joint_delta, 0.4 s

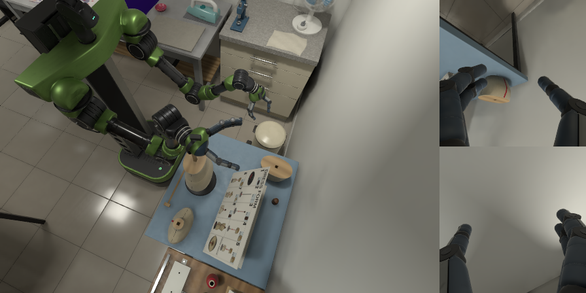R joints -2 61 113 -24 -86 -79, 740 -205 1324, 95 30 7, -31 94 14, 126, tips 0 -73 146, 12 72 147, -12 72 147. L joints 2 39 98 -11 -84 -129, 754 222 906, 44 -32 -84, 68 73 8, 76, tips 0 47 145, 12 -46 147, -12 -46 147. Torso joints 392. Base. Camera 804 -492 1921, -16 39 -91, 92 39 1

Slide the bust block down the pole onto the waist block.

R378456448368532520500i500500500m500500500 L500500500500500500501t500500500i500500500m500500500 B500500500
